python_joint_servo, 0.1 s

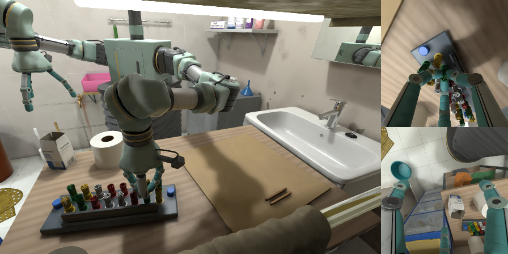R joints 105 25 -84 104 -116 123 128, 449 -81 202, 0 0 -100, 0 100 0, 142, tips 0 -82 147, 71 41 147, -71 41 147. L joints 79 52 -70 83 -142 125 19, 542 379 65, 0 0 -100, 84 55 0, 9, tips 0 13 146, 11 -6 146, -11 -6 146. Torso joints 262. Base. Camera 784 590 413, -81 -32 -48, -38 92 3
right.servo_j([1.839, 0.444, -1.460, 1.811, -2.025, 2.144, 2.231])
right.gripper.move(0.142)
right.move_thumb(0.000, -0.082, 0.147)
right.move_index(0.071, 0.041, 0.147)
right.move_middle(-0.071, 0.041, 0.147)
left.servo_j([1.380, 0.906, -1.218, 1.456, -2.483, 2.186, 0.330])
left.gripper.move(0.009)
left.move_thumb(0.000, 0.013, 0.146)
left.move_index(0.011, -0.006, 0.146)
left.move_middle(-0.011, -0.006, 0.146)
torso.move(0.262)
base.move(0.000, 0.000, 0.000)

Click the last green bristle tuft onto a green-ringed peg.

right.servo_j([1.839, 0.442, -1.461, 1.807, -2.025, 2.144, 2.229])
left.servo_j([1.360, 0.905, -1.212, 1.456, -2.482, 2.167, 0.339])
left.gripper.move(0.017)
left.move_thumb(0.000, -0.010, 0.132)
left.move_index(-0.016, 0.011, 0.124)
left.move_middle(0.018, 0.009, 0.123)
